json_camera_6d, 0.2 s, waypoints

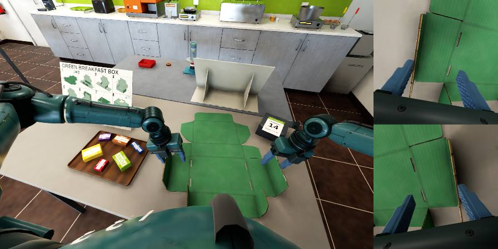R 323 145 572, -22 68 70, 97 19 12, 70. L -52 132 586, 23 70 68, 97 -12 -21, 70. Base. Head 12 45. Camera 602, 0 -71 -71
{"right": {"position": [0.323, 0.145, 0.572], "rotation": [0.054, -0.711, 0.701, 0.973, 0.194, 0.122], "gripper": 0.070}, "left": {"position": [-0.052, 0.132, 0.586], "rotation": [0.065, -0.706, 0.705, 0.972, -0.117, -0.206], "gripper": 0.070}, "base": [0.000, 0.000, 0.000], "head": [0.210, 0.786]}

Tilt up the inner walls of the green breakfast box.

{"right": {"position": [0.359, 0.147, 0.573], "rotation": [0.053, -0.714, 0.698, 0.987, 0.146, 0.074], "gripper": 0.070}, "left": {"position": [-0.086, 0.132, 0.589], "rotation": [0.065, -0.703, 0.708, 0.985, -0.068, -0.158], "gripper": 0.070}, "base": [0.000, 0.000, 0.000], "head": [0.208, 0.784]}
